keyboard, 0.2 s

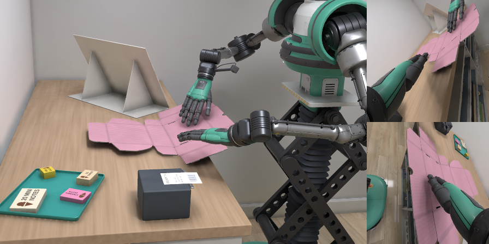R 95 503 1585, 6 99 15, -42 17 -89, 30, tips 56 104 74, 27 144 97, 5 154 102, -18 145 97, -39 120 88. L 95 500 1178, -25 94 23, 69 34 -64, 30, tips 56 -103 75, 27 -144 97, 5 -153 102, -18 -145 97, -40 -122 85. Base. Camera 1403, 1 31 95, 100 -5 0

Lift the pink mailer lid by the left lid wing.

R> f16 x1 index 0 0 -1 L> a2 x1
